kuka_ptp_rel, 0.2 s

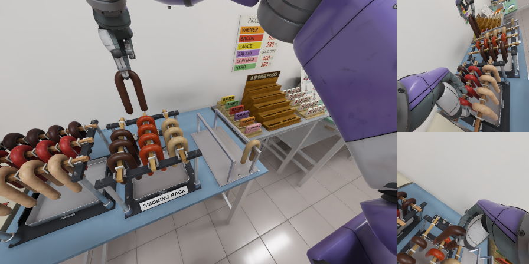R joints 149 13 -98 73 90 -80 59, 591 13 1206, -3 -1 -100, 100 2 -3, 18, tips 15 30 124, 24 62 125, 6 63 125, -11 43 56. L joints 129 75 -81 80 112 -81 -37, 508 404 1118, 0 0 -100, -71 71 0, 30, tips 15 -24 125, 24 -69 125, 6 -69 125, -10 -40 66. Torso joints 421. Base. Camera 169 -31 1312, 71 -28 -64, -37 -93 0

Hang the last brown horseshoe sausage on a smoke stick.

R: PTP_REL {A1 -2.88, A2 -8.80, A3 0.32, A4 -10.80, A5 -1.08, A6 0.68, A7 -1.70}
R: GRIP(3.0)
